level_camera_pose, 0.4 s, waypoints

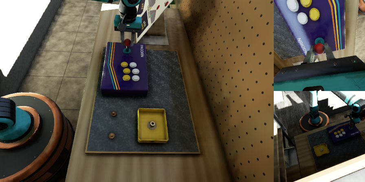R -8 485 602, 0 100 0, -100 0 3, 33. Camera 600, 6 83 56, 100 -8 0
R498621401500600500400500503033

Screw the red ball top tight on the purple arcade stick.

R498621401500600500461500592024
